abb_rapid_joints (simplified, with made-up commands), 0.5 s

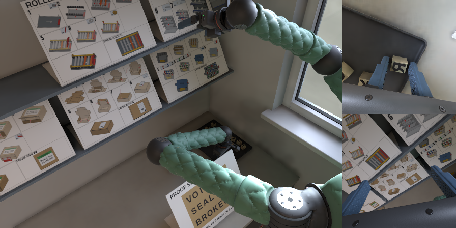R joints 115 -14 -52 80 56 -92 86, 590 440 945, 69 52 -51, 29 -84 -46, 110. L joints 83 46 -113 101 78 -63 -82, 737 251 27, 0 0 -100, -63 78 0, 36. Torso joints 870. Base. Camera -372 644 1442, 74 -8 -67, -15 -99 -5
T_ROB_R: MoveAbsJ [114.8,-14.4,-52.3,79.8,56.5,-92.5,85.7], v10, fine, tool0;
T_ROB_R: g_MoveTo 110.0;
T_ROB_L: MoveAbsJ [82.7,45.7,-113.2,100.9,78.1,-63.4,-82.1], v10, fine, tool0;
T_ROB_L: g_MoveTo 36.0;
Set_torso [870.1];
Set_base [0.0,0.0,0.0];

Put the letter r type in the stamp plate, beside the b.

T_ROB_L: MoveAbsJ [83.2,46.0,-113.0,101.4,78.3,-63.9,-82.0], v10, fine, tool0;
T_ROB_L: g_MoveTo 0.0;
